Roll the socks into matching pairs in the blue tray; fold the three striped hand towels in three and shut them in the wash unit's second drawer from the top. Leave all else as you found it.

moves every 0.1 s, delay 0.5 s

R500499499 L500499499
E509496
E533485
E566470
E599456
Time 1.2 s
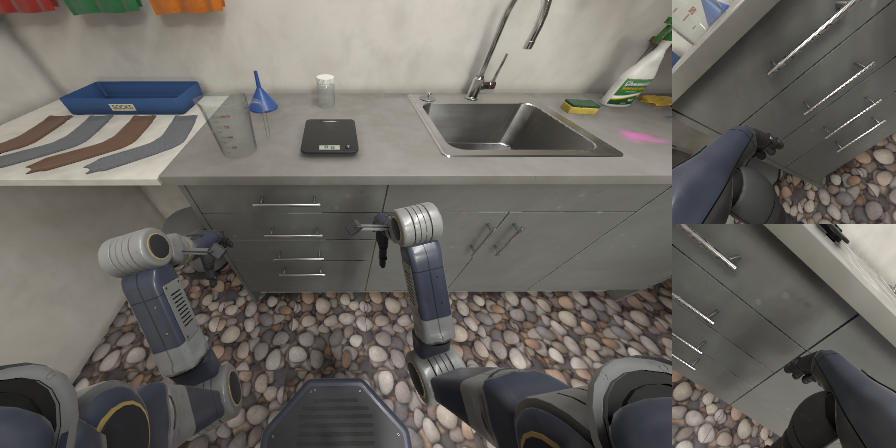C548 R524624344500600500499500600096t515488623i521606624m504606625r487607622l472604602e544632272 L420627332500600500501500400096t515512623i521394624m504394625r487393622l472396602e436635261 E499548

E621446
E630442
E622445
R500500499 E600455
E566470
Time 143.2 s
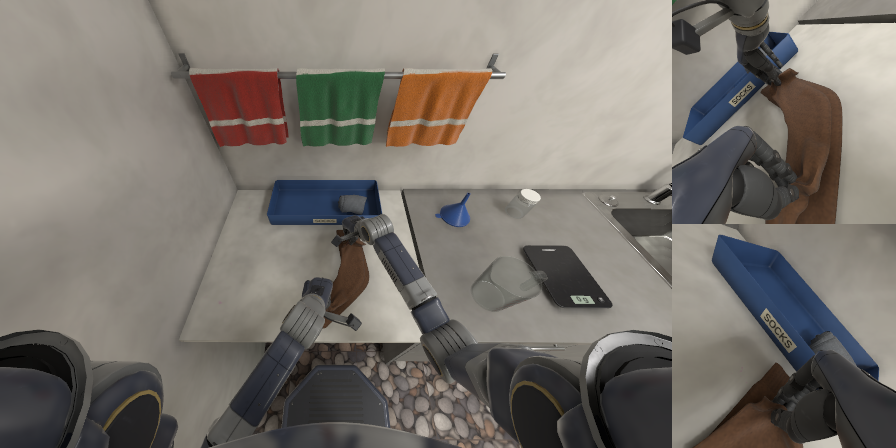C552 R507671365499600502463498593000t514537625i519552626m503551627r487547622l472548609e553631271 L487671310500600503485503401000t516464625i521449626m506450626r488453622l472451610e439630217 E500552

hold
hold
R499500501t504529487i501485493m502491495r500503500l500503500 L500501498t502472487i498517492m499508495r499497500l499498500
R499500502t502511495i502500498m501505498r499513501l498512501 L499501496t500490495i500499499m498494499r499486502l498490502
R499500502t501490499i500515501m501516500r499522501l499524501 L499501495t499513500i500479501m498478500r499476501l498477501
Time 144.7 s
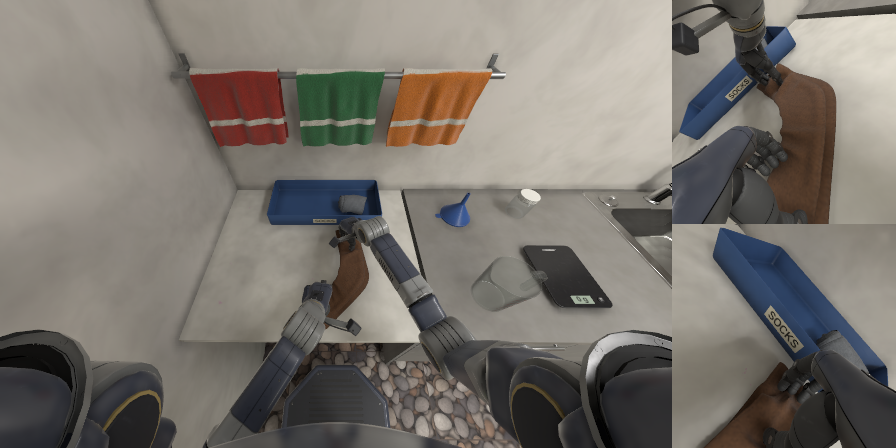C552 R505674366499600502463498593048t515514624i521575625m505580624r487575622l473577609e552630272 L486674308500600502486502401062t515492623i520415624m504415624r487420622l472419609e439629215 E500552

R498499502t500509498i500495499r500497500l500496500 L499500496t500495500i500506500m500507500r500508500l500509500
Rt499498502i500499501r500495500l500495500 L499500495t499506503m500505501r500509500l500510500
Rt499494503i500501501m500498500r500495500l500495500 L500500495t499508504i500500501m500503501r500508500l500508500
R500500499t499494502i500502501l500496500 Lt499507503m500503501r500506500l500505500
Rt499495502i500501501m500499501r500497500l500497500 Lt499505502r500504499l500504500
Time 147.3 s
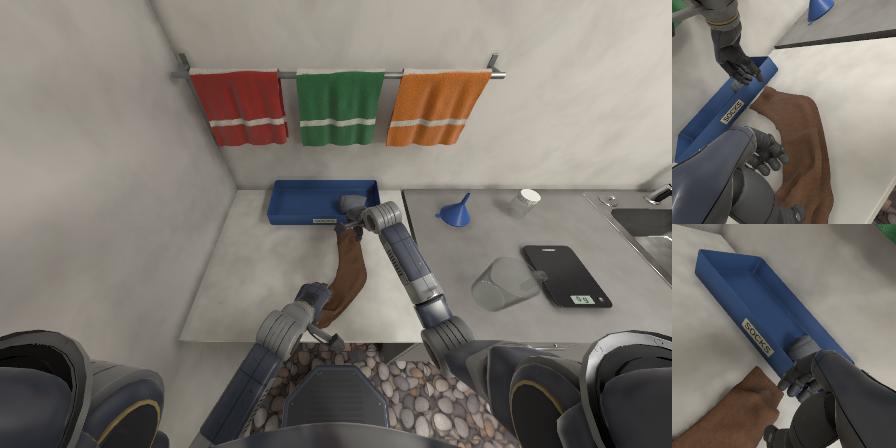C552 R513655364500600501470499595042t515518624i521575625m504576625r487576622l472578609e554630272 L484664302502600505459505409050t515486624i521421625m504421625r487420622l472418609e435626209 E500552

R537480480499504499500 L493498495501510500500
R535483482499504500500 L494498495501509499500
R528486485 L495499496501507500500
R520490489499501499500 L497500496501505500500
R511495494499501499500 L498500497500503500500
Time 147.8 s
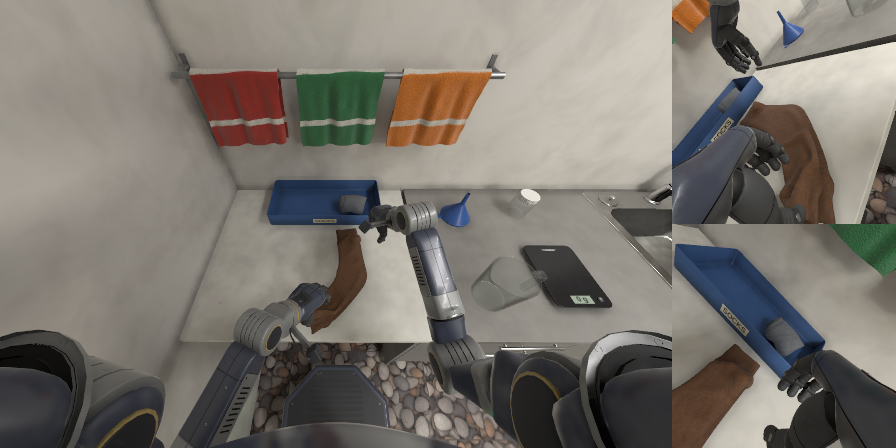C552 R531644354500600501478499598042t515518624i521575625m504576625r487576622l472578609e555633264 L481662300505600506440507420050t515486624i521421625m504421625r487420622l472418609e432625207 E500552

hold
R500499499
hold
hold
hold
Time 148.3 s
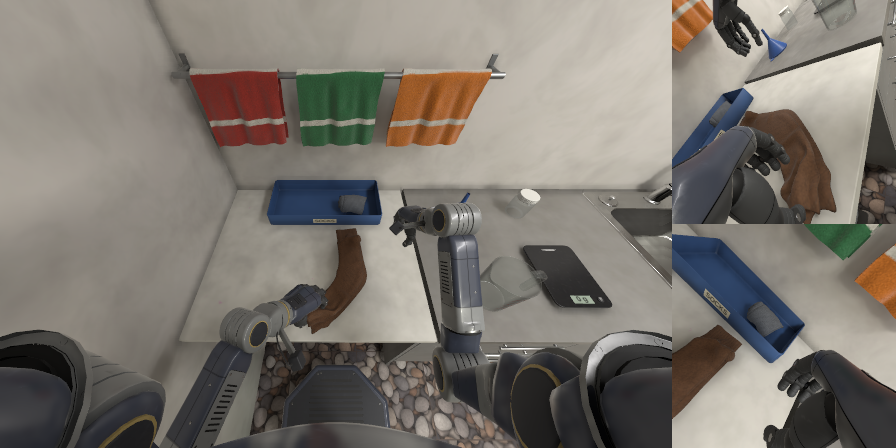C552 R544638348500600500482500598042t515518624i521575625m504576625r487576622l472578609e556633262 L479662299506600507431509428050t515486624i521421625m504421625r487420622l472418609e430624206 E500552

hold
hold
L499501499
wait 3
L500504498
L501509497
L501513497501501499500
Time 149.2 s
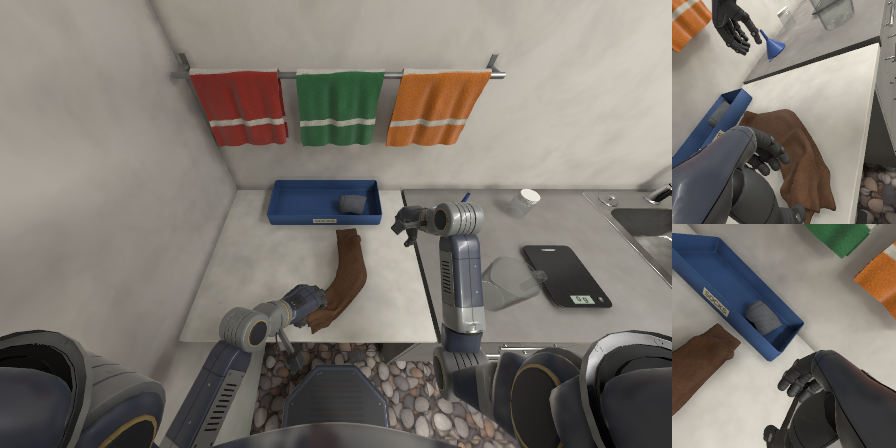C552 R545638348500600500482500598042t515518624i521575625m504576625r487576622l472578609e556633262 L478662298506600506431509428050t515486624i521421625m504421625r487420622l472418609e430624206 E500552

L501515497501502499500
L500515497
L500515497501502500500
L500513498
L500510499
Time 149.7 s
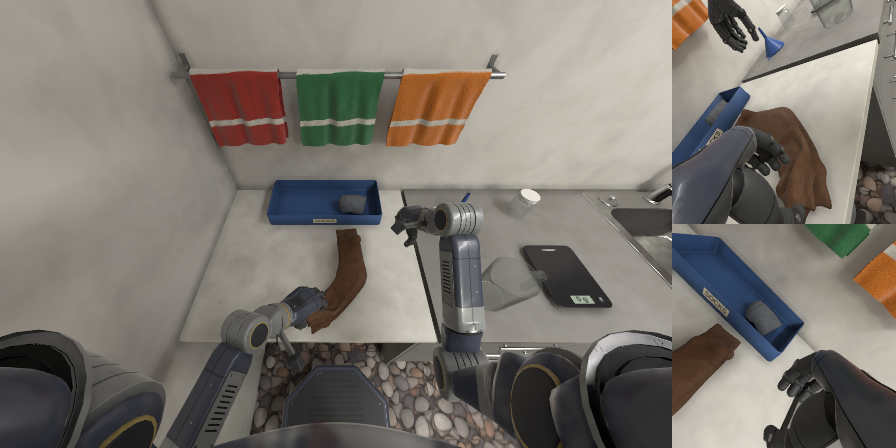C552 R545638348500600500482500598042t515518624i521575625m504576625r487576622l472578609e556633262 L479665298506600506431509428050t515486624i521421625m504421625r487420622l472418609e430623206 E500552

L500507499
L500505499500500499500
hold
L499502499
R500500499
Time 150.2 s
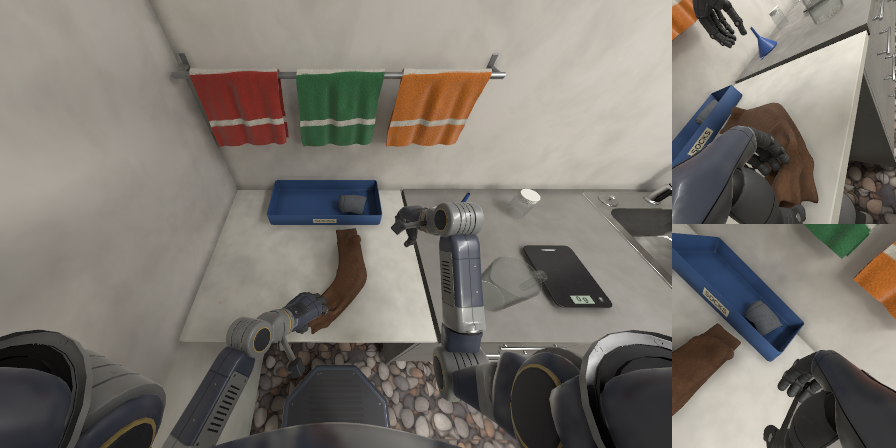C552 R545638348500600500482500598042t515518624i521575625m504576625r487576622l472578609e556633262 L479673297507599507429510431050t515486624i521421625m504421625r487420622l472418609e428623205 E500552

L500502499
hold
Lt499500501
Lt499495501i500504500m500504500r500504500l500503500
L501502500i500505500m500505500r500505500l500504500
L502503501501500499500t500495500i500505500m500505500r500505500l500504500
L502503501502500499500i500505500m500505500r500506500l500504500
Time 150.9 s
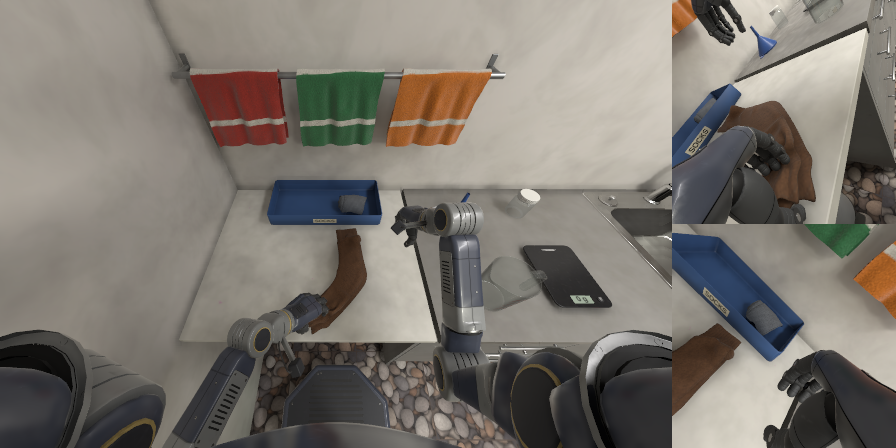C552 R545638348500600500482500598042t515518624i521575625m504576625r487576622l472578609e556633262 L479674297508599507429511431050t515486624i521421625m504421625r487420622l472418609e428623205 E500552

L502503501502500499500i500505500m500505500r500506500l500504500
L503503502i500505500m500505500r500506500l500504500
L503503502502500498500t500493499i500505500m500505500r500506500l500504500
L503503502i500505500m500505500r500506500l500504500
L503503502t500493500i500505500m500505500r500506500l500505500
L503503502502500498500t500494500i500505500m500505500r500506500l500505500
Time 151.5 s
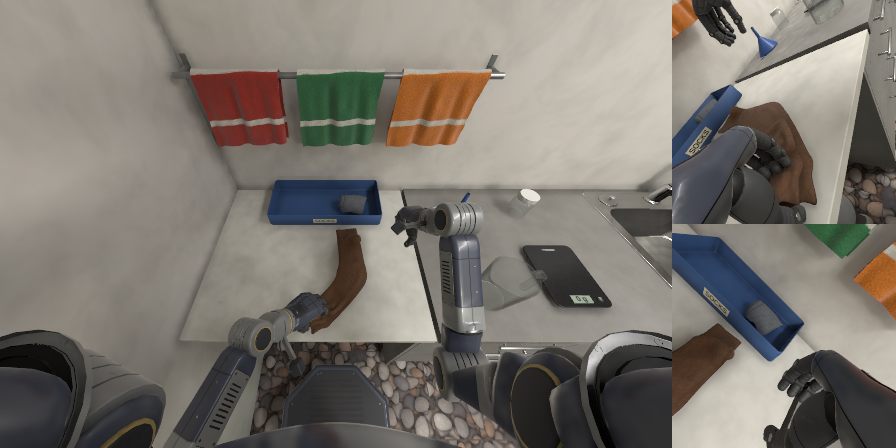C552 R545638348500600500482500598042t515518624i521575625m504576625r487576622l472578609e556633262 L479674298508599508429511431044t515486625i521427625m504427625r487426622l472423609e429623206 E500552

L503503502t500494500i500505500m500505500r500506500l500505500
Lt500493500i500505500m500505500r500506500l500506500
L503504502502500498500t500493500i500505500m500505500r500506499l500506500
L503503502t500493500i500505500m500505500r500506499l500506500
L503504502t500492500i500506500m500505500r500506500l501506500
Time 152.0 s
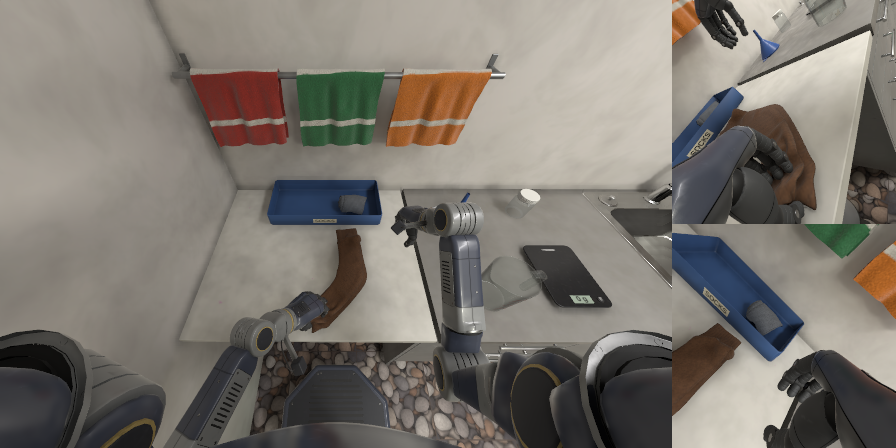C552 R545638348500600500482500598042t515518624i521575625m504576625r487576622l472578609e556633262 L481674299510599509429514431032t515482624i521435625m504435625r487436622l472429609e429623206 E500552

L503504502502500498500t500492500i500506500m500505500r500505500l501506500
L503503501t500492500i500506500m500505500r500505500l500506500
Lt500492500i500506499m500505500r500504500l500506500
L501503501t500491499i500506498m500506499l500506500
Lt500491499l500505500
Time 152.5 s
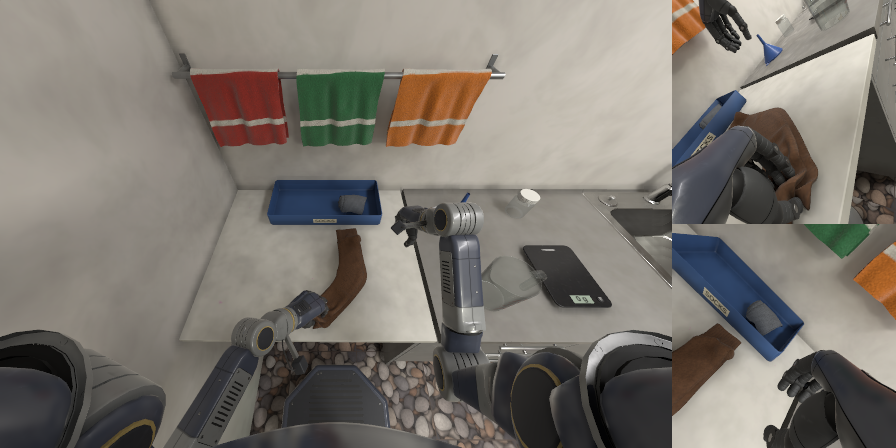C552 R545638348500600500482500598042t515518624i521575625m504576625r487576622l472578609e556633262 L482674300512599512429517431020t515477625i521443626m504442625r487445621l472439610e428623207 E500552

Lt500490499i499503499m500504500
L500503499t501489497i499504499m500502499
Lt502477492i498512496m501506497
Lt504466485i497518491m501510494
Lt505464484i497519491
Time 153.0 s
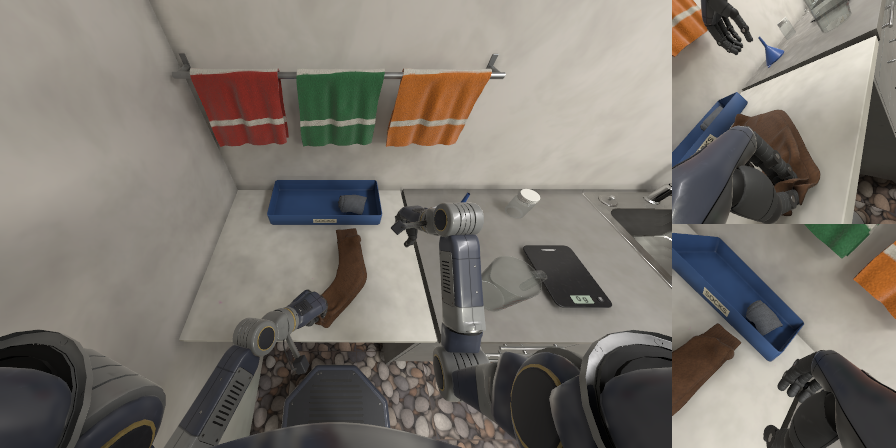C552 R545638348500600500482500598042t515518624i521575625m504576625r487576622l472578609e556633262 L483674301514598513430519431003t515468625i522451625m504451626r487453622l472449610e428624207 E500552

hold
L501500499499501501500
L501498500497501503500
L502494502495500505500
L504491502493500507500
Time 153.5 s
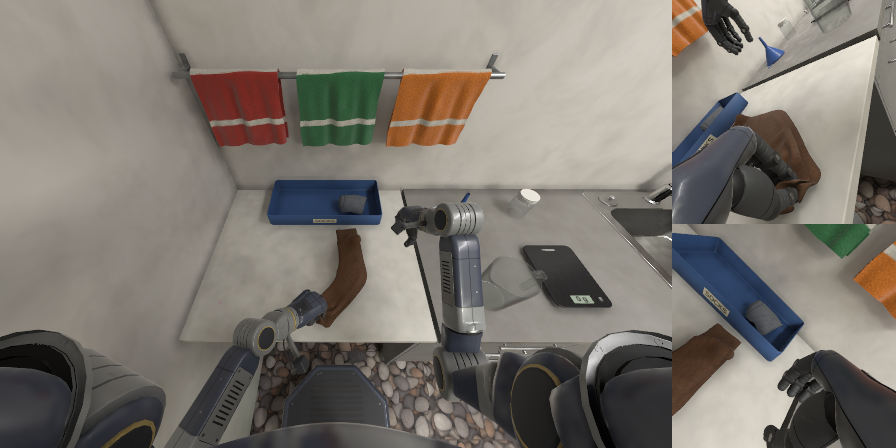C552 R545638348500600500482500598042t515518624i521575625m504576625r487576622l472578609e556633262 L483674301514598513430519431000t515465625i522450625m503452625r487453622l472451610e428624207 E500552

L505491503492500508500
L505491504492500509500
L505492505492500509500
L505493505492500509500
L507494506492500509500
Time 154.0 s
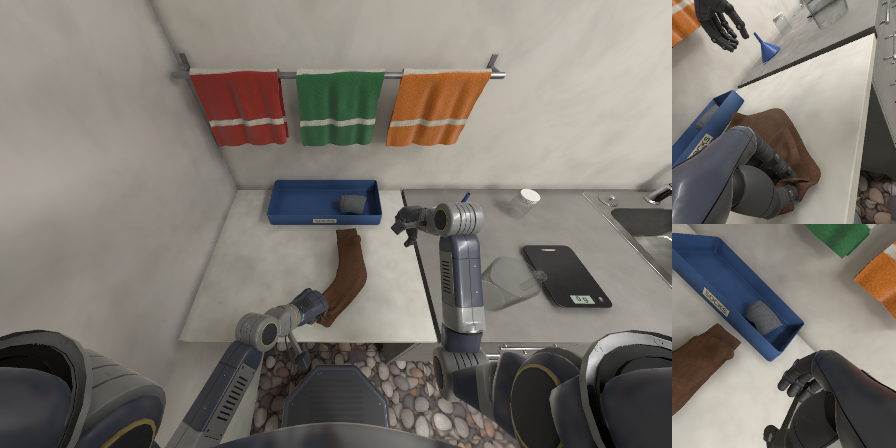C552 R545638348500600500482500598042t515518624i521575625m504576625r487576622l472578609e556633262 L483673302510599509429513431000t515464625i522449626m502453625r487453622l472451610e430625209 E500552

L508495506491500509500
L508497507491500509500
L508498507492500509500
L508500507492500508500
L509502507492500508500
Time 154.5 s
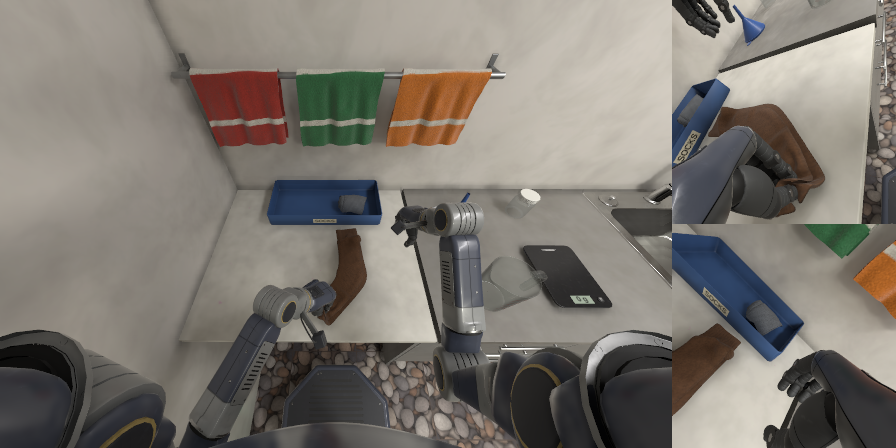C552 R545638347500600500482500598042t515518624i521575625m504576625r487576622l472578609e556633262 L485669303493600494428491431000t515464625i522449626m502453625r487453622l472451610e434632223 E500552

L509504508492500509500
L508505508492500509500
L507505506494500506500
L506505505496500503500
L504504503
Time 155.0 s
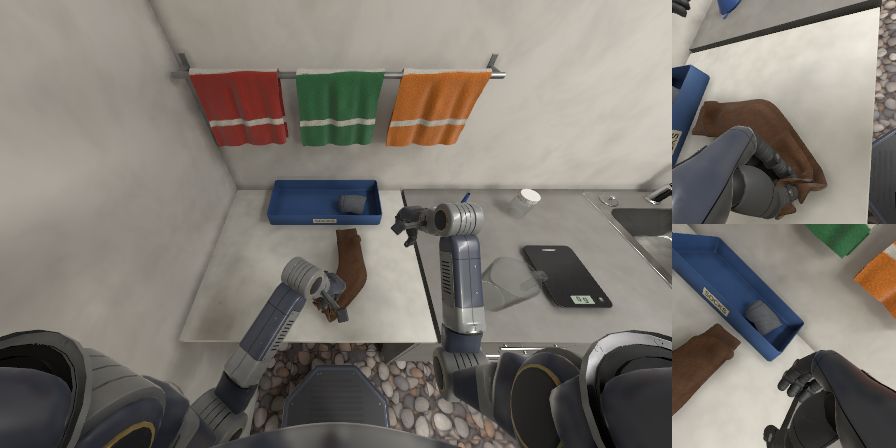C552 R545638347500600500482500598042t515518624i521575625m504576625r487576622l472578609e556633261 L490668307476594476432466435000t514463625i522449626m502453625r487453622l472451610e442636247 E500552

L503503502499500501500
hold
hold
hold
hold
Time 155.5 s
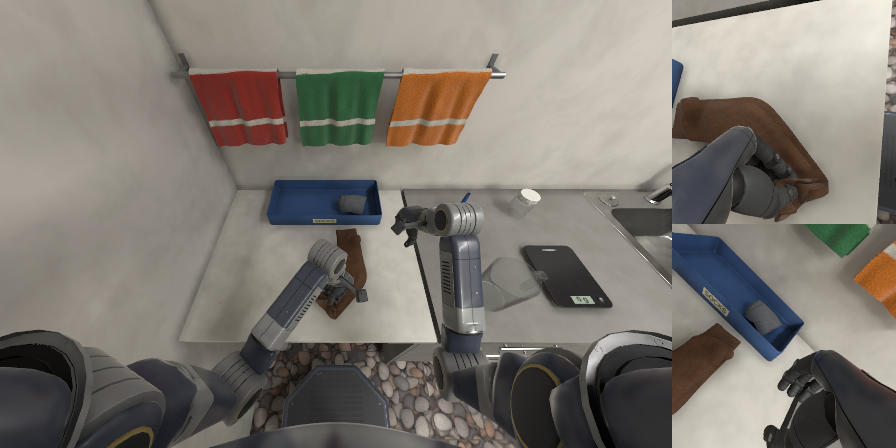C552 R544638347500600500482500598042t515518624i521575625m504576625r487576622l472578609e556633261 L493670311465587466437451439000t514463625i522449626m502453625r487453622l472451610e446635257 E500552

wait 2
L501500501502500498500t504469486i497518492m503507497r500499500l500499500
L503500503504500496500t502485493i499504497m501497499r499490501l499493501
L504500503505500496500t501507499i499487501m501480501r499480501l498480501
L503500502505500496500t500518500i499478500m500476500r500478500l500474500
L503499503505500495500t500522501i499480500m501480500r501486499l501481499
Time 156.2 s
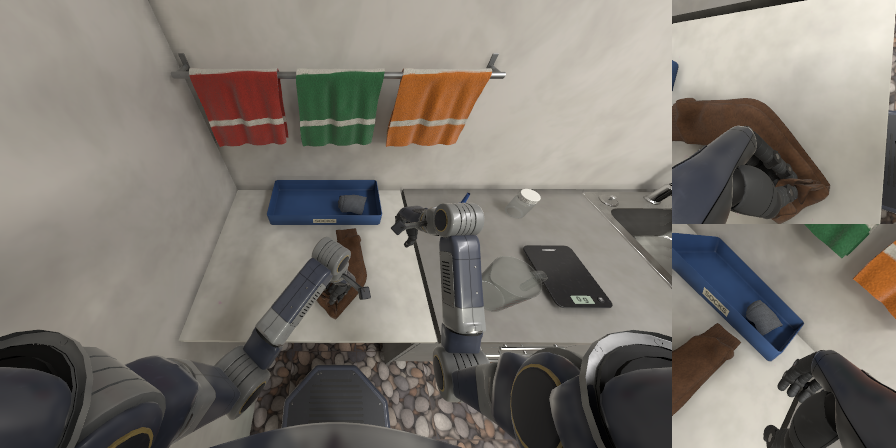C552 R545638347500600500482500598042t515518624i521575625m504576625r487576622l472578609e556633261 L494671311464587465438450440000t514463625i522449626m502453625r487453622l472451610e447634259 E500552

L503499503504500495500t500515500i499485498m500488499r501491499
L504500503504500495500t500505500i499494499m500495500r500494500l501496499
L504500503505500495500i500498500r500495500
L503500503505500496500t500499500
L503500502504500496500
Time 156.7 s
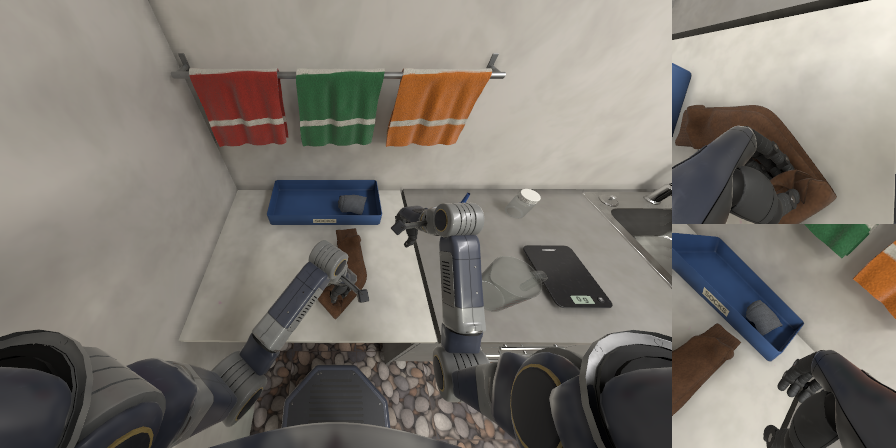C552 R545638347500600500482500598042t515518624i521575625m504576625r487576622l472578609e556633261 L496671313470591472435459436026t515473624i522434626m504432626r487432622l471429611e446635256 E500552

L503499503504500495500
L503499503505500495500
L504500502505500495500
L504500502504500496500
L503500503504500496500
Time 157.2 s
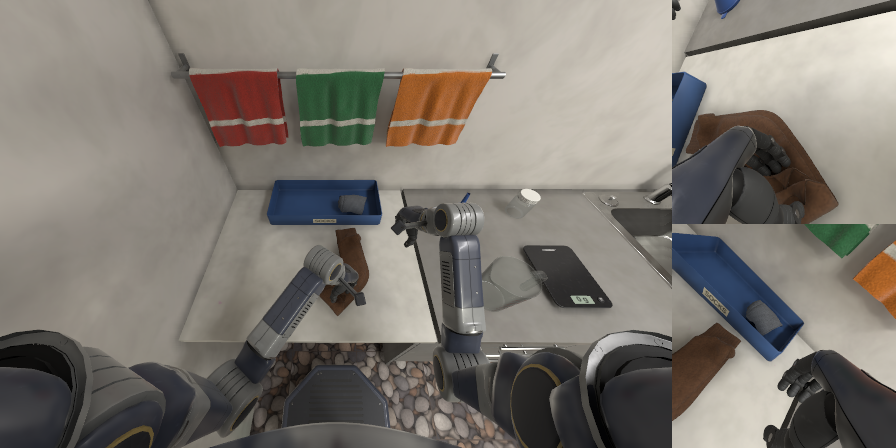C552 R545638347500600500482500598042t515518624i521575625m504576625r487576622l472578609e556633261 L498671316478595479432470434043t515482624i521425625m504424625r487424622l472422609e444635253 E500552

L503500503504500496500
L502500501503500497500
hold
hold
L499495499501500499500t500496500i500504500m500504500r500504500l500503500
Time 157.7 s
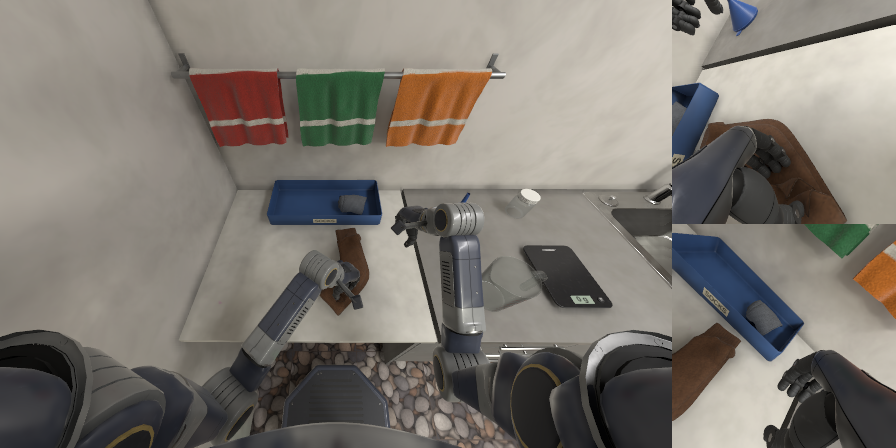C552 R545638347500600500482500598042t515518624i521575625m504576625r487576622l472578609e556633261 L501671318487598487429481432042t515482624i521425626m504424625r487424622l472422609e443636249 E500552

L499491498502500498500t500492499i500504499m500502499r500506500l500506500
L498488497502500497500t500497500i500503500m500503500r500503500l500503500
L497488496503500497500t501492498i500505499m500503499r500505500l500506500
L495491495505500495500t500502500i500499500m500499500r500499500l501500500
L493494493506500494500i500499500m500500501l500498500
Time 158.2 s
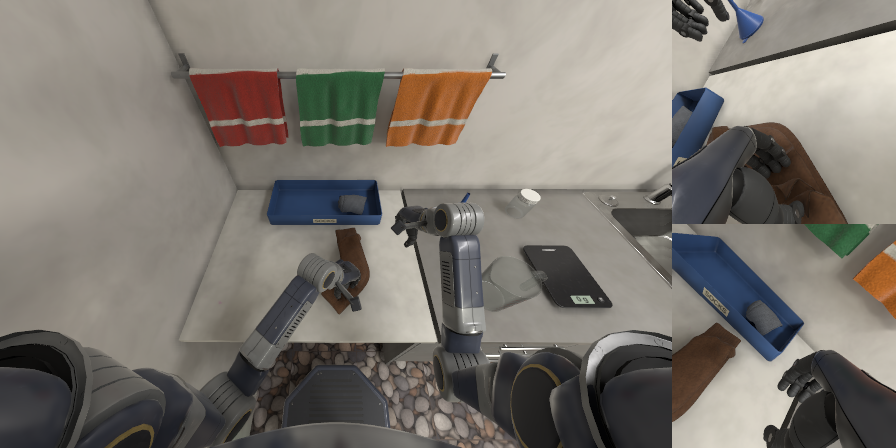C552 R545638347500600500482500598042t515518624i521575625m504576625r487576622l472578609e556633261 L502671319490599491429486431042t515482624i521425626m504425625r487424622l472422609e442636247 E500552

L490496491506500494500m500500501l500497500
L488498488506500494500t500502501m500501500
L487499487506500494500
L487499487505500495500
L489500488504500496500
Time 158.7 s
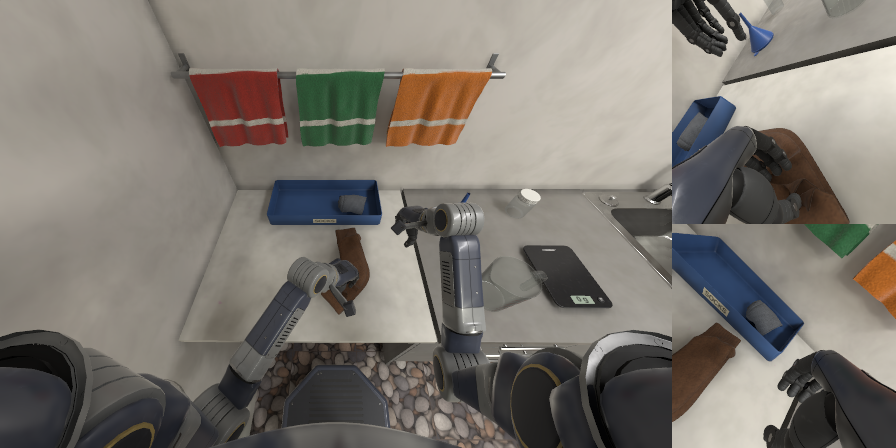C552 R545638347500600500482500598042t515518624i521575625m504576625r487576622l472578609e556633261 L501666318497600497428496431032t515475623i521430625m504428625r487429622l473428609e440636243 E500552

L492500491503500497500
L495500495
hold
hold
hold
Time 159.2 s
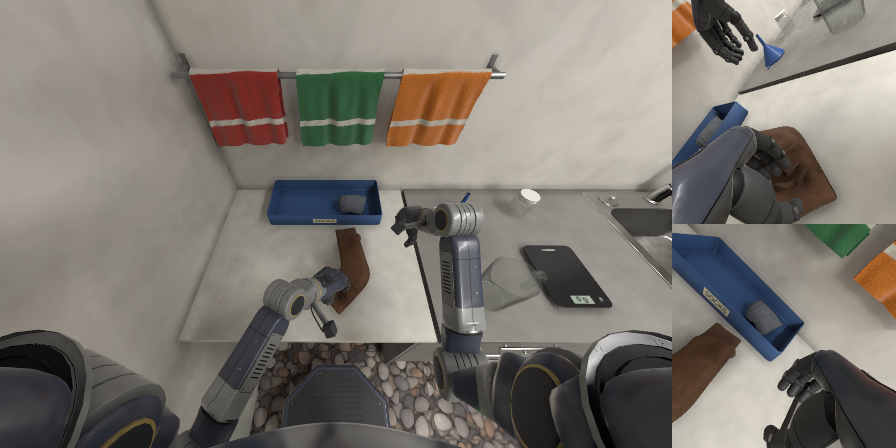C552 R545638347500600500482500598042t515518624i521575625m504576625r487576622l472578609e556633261 L495665312508599508429511431035t515478624i521428625m504428625r487428622l472426609e435633227 E500552

L500503499500500499500
L500506498
L499509498
L499511498501500500500
L500511498
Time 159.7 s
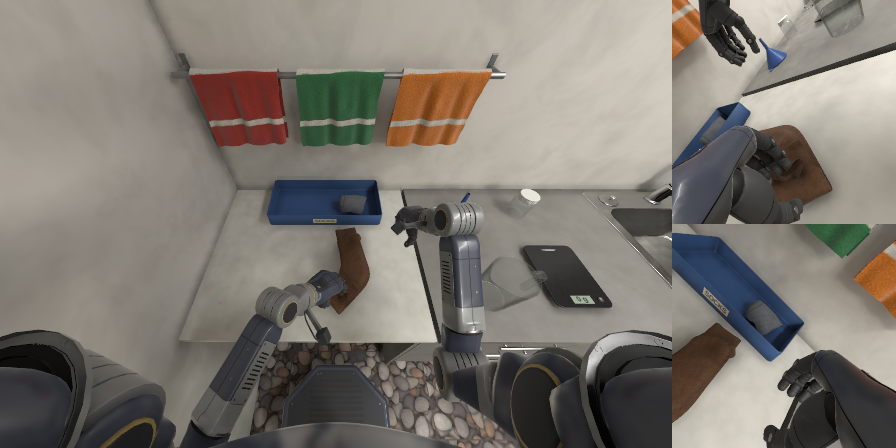C552 R545638347500600500482500598042t515518624i521575625m504576625r487576622l472578609e556633261 L493665311510599510429514431035t515478624i521428625m504428625r487428622l472426609e434632222 E500552

L500510498501500499500
L500509499
L500507499
L500506499
L500504499
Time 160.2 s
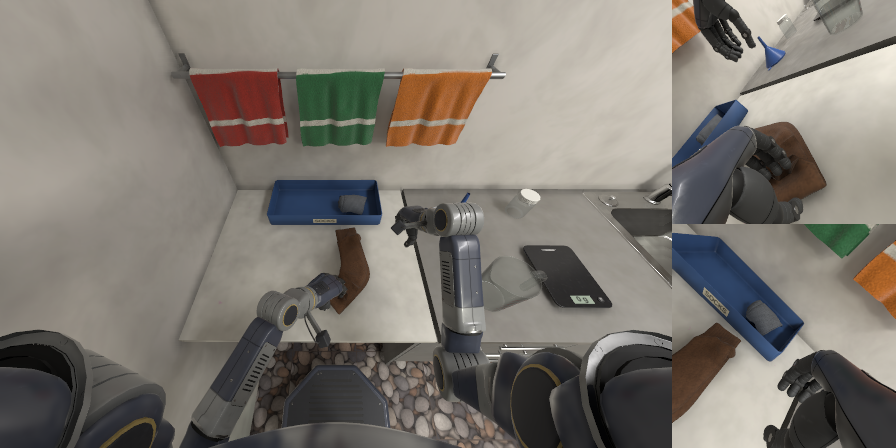C552 R545638347500600500482500598042t515518624i521575625m504576625r487576622l472578609e556633261 L493670310511599510429515431035t515478624i521428625m504428625r487428622l472426609e433631220 E500552

L499503499
hold
Lr500499500
L500503499m500499501
hold
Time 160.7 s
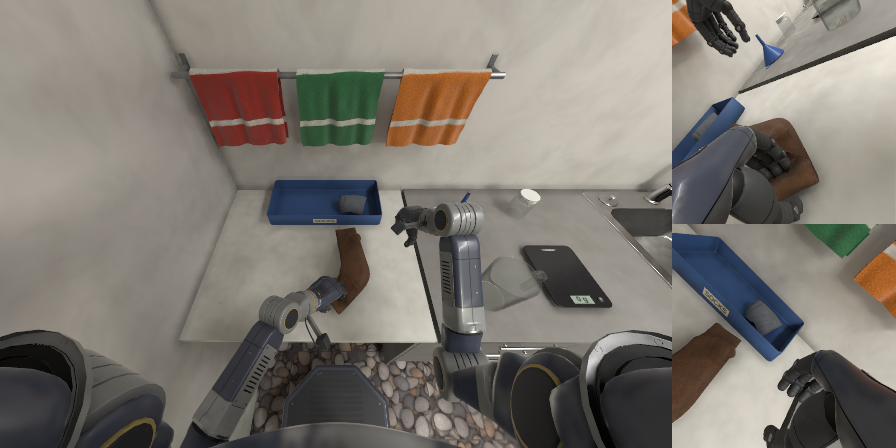C552 R545638347500600500482500598042t515518624i521575625m504576625r487576622l472578609e556633262 L493674311512599511429516431035t515478624i521428625m504429625r487428622l472426609e433631220 E500552

hold
L500503500501500499500t500495500i500503501m500504500r500504500l500504500
L501503500502500498500i500504500m500505500l500505500
L501503500502500498500i500505500m500505500r500505500l500505500
L501503501503500497500t500495500i500506500m500505500r500504500l500505500
L501503501503500497500t500496500m500505500r500504500l500505500
L501503500503500497500t500496500i500505500m500505500r500504500l500506500
L501503500503500497500t500496500i500506500m500505500r500504500l501506500
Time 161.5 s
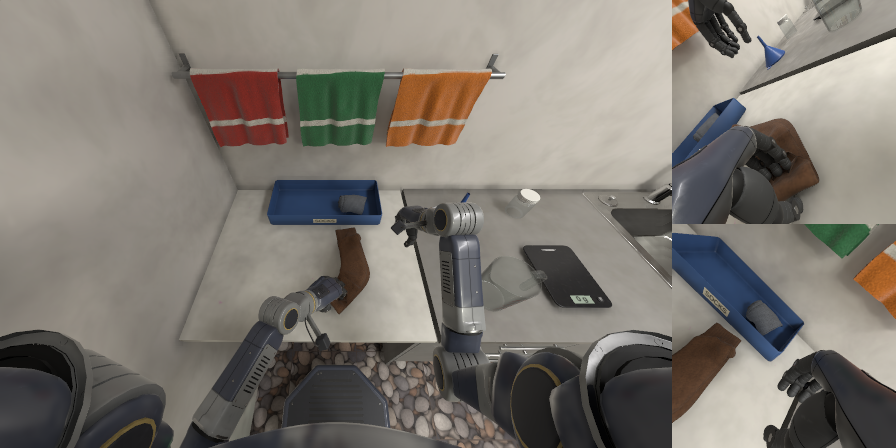C552 R545638348500600500482500598042t515518624i521575625m504576625r487576622l472578609e556633262 L493674311513598513429518431032t515477625i521430626m504431625r487430621l472428609e433631220 E500552

L501503500503500497500t500496500i500506500m500505500r500504500l501506500
L502503501502500497500t500495500i500506500m500505500r500504500l500506500
L502503500502500498500t500495500i500507500m500506500r500504500l500505500
L501503499502500499500t500495500i500507500m500506500r500504500l500506500
Lt500494500i500508499m500506500r500504500l500506500
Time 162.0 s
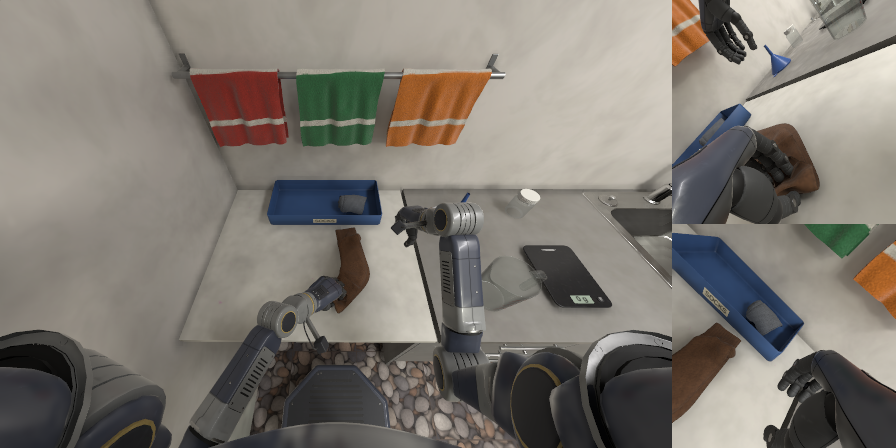C552 R545638348500600500482500598042t515518624i521575625m504576625r487576622l472578609e556633262 L495674312518597518431526433018t515471624i521437626m504438625r487437621l472437609e432630218 E500552

Lt500493499i500509497m500507499r500504500l500506500
Lt500496499i500506498m500505499r500505500
Lt501484495i499511496m500506497r500509500
Lt502472489i498516493m500508495
Lt504464484i497521491m501510494
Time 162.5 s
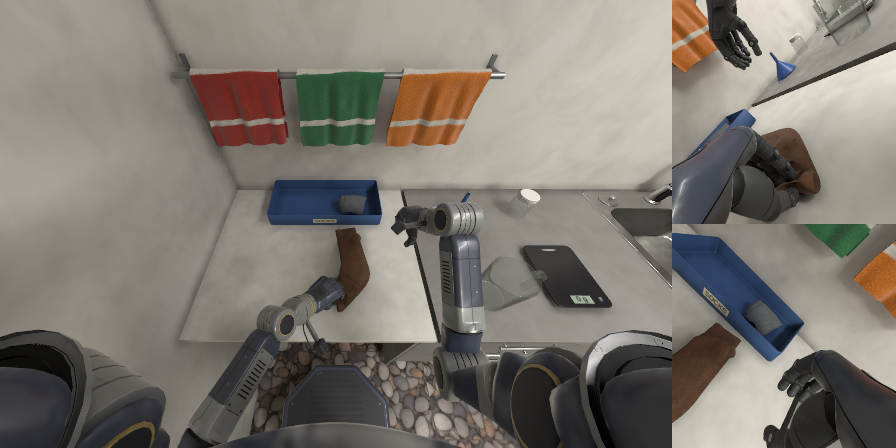C552 R545638348500600500482500598042t515518624i521575625m504576625r487576622l472578609e556633262 L496674313522595522432531434007t515467625i521445627m504444626r487443621l472446610e431629217 E500552

Li495520491
Lm501510495
hold
L499503499t505466484
L500501500497500502500
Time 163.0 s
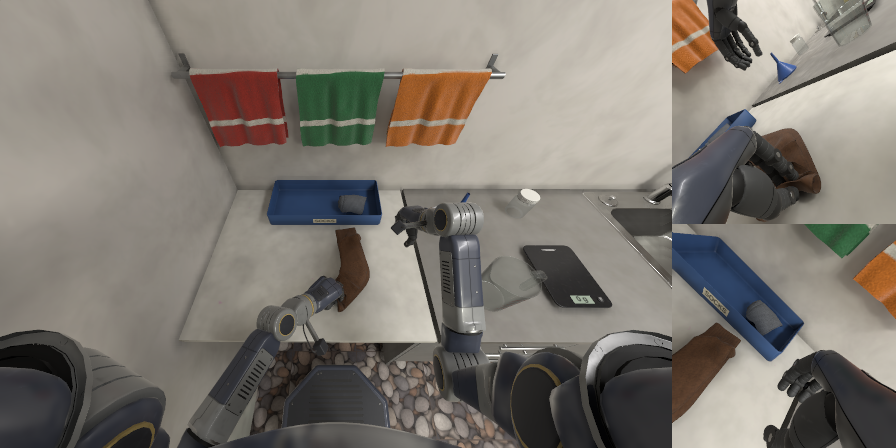C552 R545638348500600500482500598042t515518624i521575625m504576625r487576622l472578609e556633262 L496673313522595523432532434002t515465625i526449626m504447626r487452622l472451610e431629217 E500552

L500498500495500504500
L501495501494500506500
L502492502493500508500
L503490502492500509500
L503490503491500509500i497520491
L504492504490500510500
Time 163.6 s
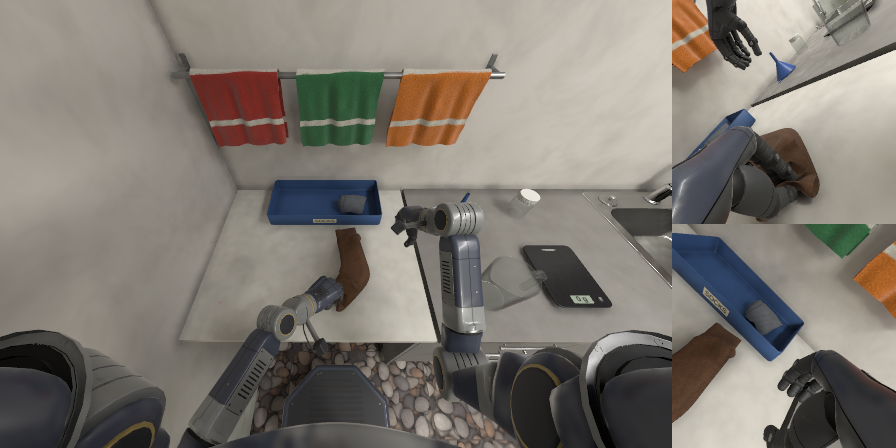C552 R545638348500600500482500598042t515518624i521575625m504576625r487576622l472578609e556633262 L496673313522595521432530433001t514464625i522449626m505447625r487452622l472451610e431630218 E500552

L505493505490500510500
L506493507491500510500
L507494507491501510500
L507496507491500510500
L508497507491500509500
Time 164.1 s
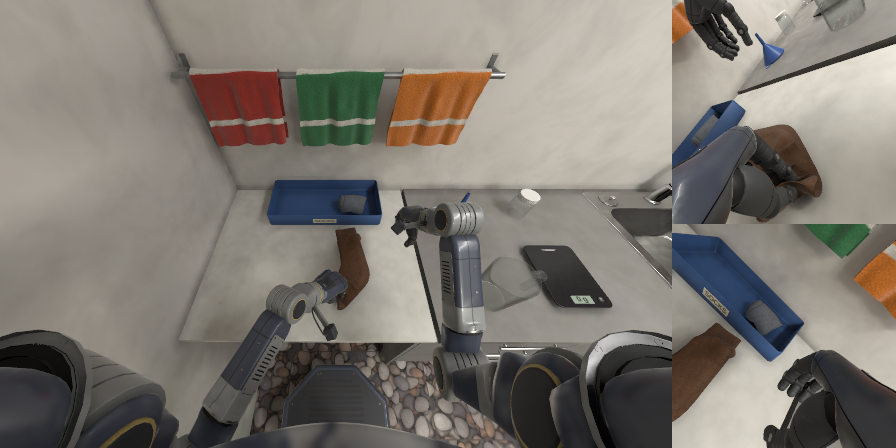C552 R545638347500600500482500598042t515518624i521575625m504576625r487576622l472578609e556633262 L496670314507599507429510431001t514464625i522449626m505447625r487453622l472451610e435633227 E500552

L508498508491500509500
L507500508490500510500
L507503507490500510500
L507504507491500509500
L507505507492500508500
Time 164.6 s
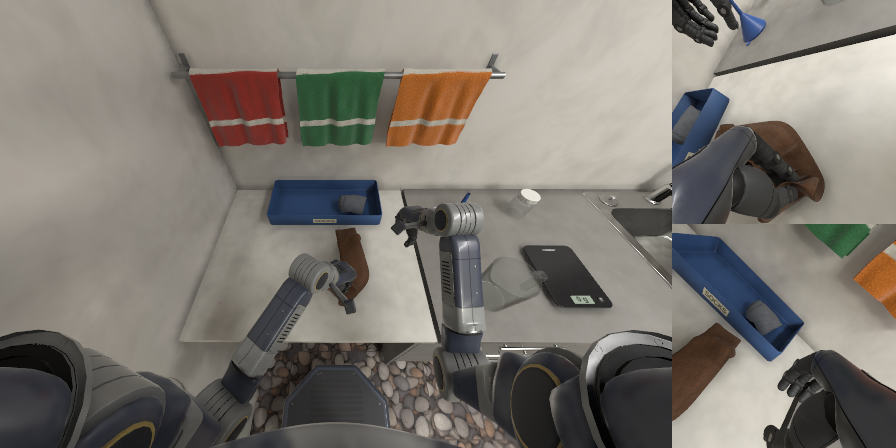C552 R545638347500600500482500598042t515518624i521575625m504576625r487576622l472578609e556633261 L499667317487598487430482431001t514464625i523450626m505448625r487453622l472451610e443636251 E500552

L506505506493500508500
L504505504495500506500
L503504503496500504500
hold
L500500500
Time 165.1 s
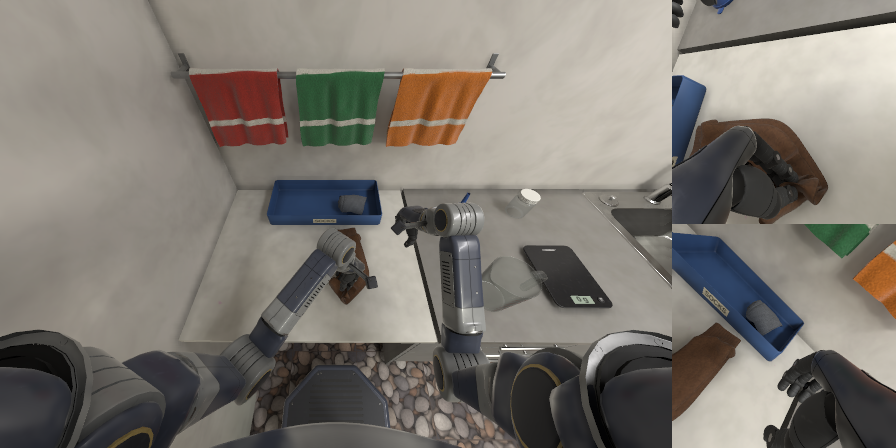C552 R545638347500600500482500598042t515518624i521575625m504576625r487576622l472578609e556633261 L503668321470590470435457437000t514464625i523450626m505448625r487453622l472451610e452631268 E500552

hold
hold
hold
hold
hold
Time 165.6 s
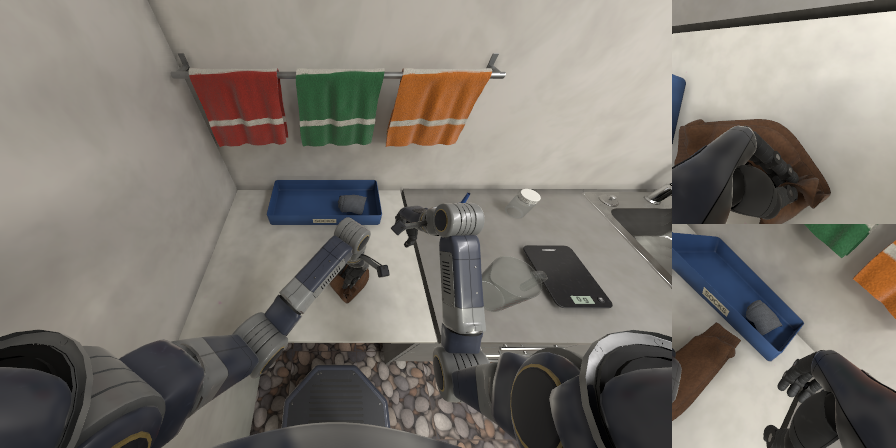C552 R544638347500600500482500598042t515518624i521575625m504576625r487576622l472578609e556633261 L504670323462585463439447441000t514464625i523450626m505448625r487453622l472451610e455629273 E500552

hold
L499500499
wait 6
L500500500501501499500t505470486i497515493m500507496r500497501l499498500
L501501501503500497500t503489495i498499500m499494500r500489501l498487502
L501502502503500496500t502511499i500479501m499483500r498472502l499475501
L501502502503500497500t503521500i502478500m500478500r499471501l501474499
L501501502504499496500t502525501i501477498m501482499r501480499
L501500503506498495500t500513500i500488498m501486499r502489497
L501500503506497495500t500503500i500493499r502497498l501497500
